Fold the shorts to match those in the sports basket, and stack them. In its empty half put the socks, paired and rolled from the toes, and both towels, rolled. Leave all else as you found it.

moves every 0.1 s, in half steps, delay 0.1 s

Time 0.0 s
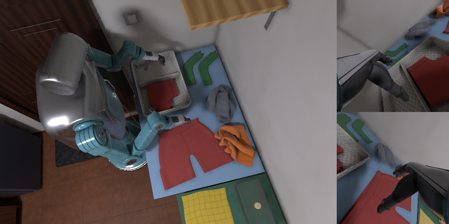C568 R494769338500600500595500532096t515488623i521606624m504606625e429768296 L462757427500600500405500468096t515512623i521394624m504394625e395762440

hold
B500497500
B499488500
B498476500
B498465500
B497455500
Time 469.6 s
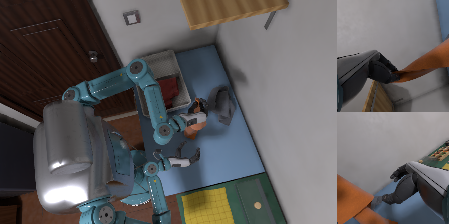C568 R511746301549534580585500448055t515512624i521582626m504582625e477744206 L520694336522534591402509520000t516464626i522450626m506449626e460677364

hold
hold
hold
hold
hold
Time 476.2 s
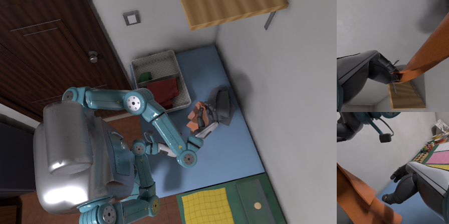C568 R503742310573534559562500422049t515515624i521579626m504578625e457760239 L524690331488489599401506488000t516464626i522450625m506449626e461673331

R498488560500516500500t500506499i500496499m500498499e502478585
R505490556500518500500t500501500i500498500m500499500e516468581
R512494548500518500500t500504500i500496500m500498500e524464569
R520500536500514500500t500499500i500500501e526466548
R528502524500510500500t500499500e526470531
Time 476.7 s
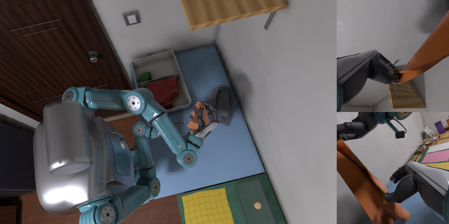C568 R505740323582534547550500413043t515518624i521576626m504577625e460753258 L524690331488489599401506488000t516464626i522450625m506449626e461673331

R538510519499506502500i500501500e527476515 L500500500
R543516516e530478505
R540516513e532480500
R530514510e528482498
R515508505e518488497
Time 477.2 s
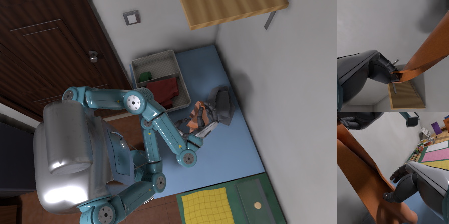C568 R515743327583534544547500412044t515517624i521577626m504577625e467747260 L525690331488489599401506488000t516464626i522450625m506449626e461673331

hold
hold
R500500500
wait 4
Rt500502500i500497500m500498500
Rt500505500i500494500m500495500
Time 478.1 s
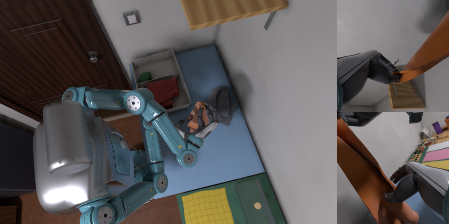C568 R515744327583534544547500412044t515517624i521577626m504577625e468746260 L524690331488489599401506488000t516464626i522450625m506449626e461673331

Re509494497
R501500498t500504500i500494500m500495500
Rt500504500i500494500m500495500
Ri500494500m500495500
Rt500504500i500494500m500495500
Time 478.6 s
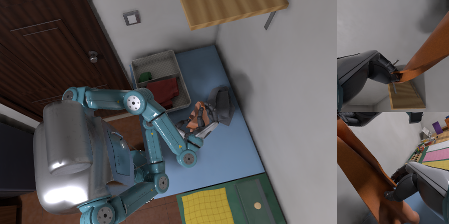C568 R515744327583534545547500412030t515523624i521568626m504569625e469746260 L525690331488489599401506488000t516464626i522450625m506449626e461673331

Rt500504500i500494500m500495500
Rt500504500i500494500m500495500
Rt500504500i500494500m500495500
Rt500504500i500494500m500495500
Rt499505500i500493500m500495500
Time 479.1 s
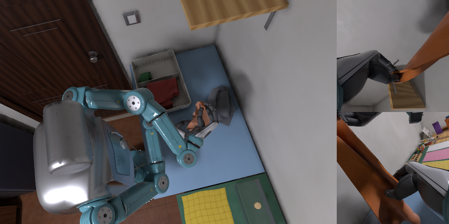C568 R515744327583534544547500412017t516528624i521559626m504562625e469746260 L524690331488489599401506488000t516464626i522450625m506449626e461673331

Rt499505500i500493500m500495500
Rt500505500i500493499m500495500
Rt500506500i500492498m500495500
Rt500507500m500495500
Rt500503499i499495498m500494499
